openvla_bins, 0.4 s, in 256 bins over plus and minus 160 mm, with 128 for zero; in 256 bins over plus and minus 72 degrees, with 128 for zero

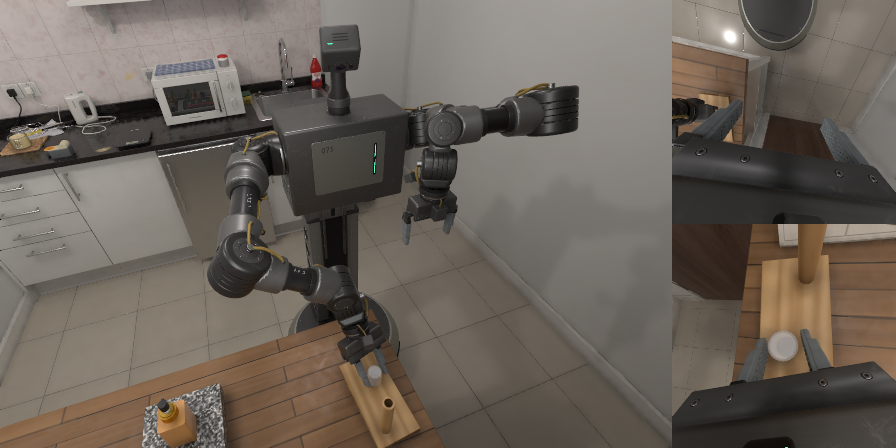R 99 383 879, 36 92 15, -82 38 -43, 46. L 239 27 915, 4 78 63, 95 -23 22, 110. Base. Camera 899, -4 -78 -63

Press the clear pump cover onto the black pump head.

128 129 129 128 128 128 59 128 128 128 128 128 128 255 128 128 128
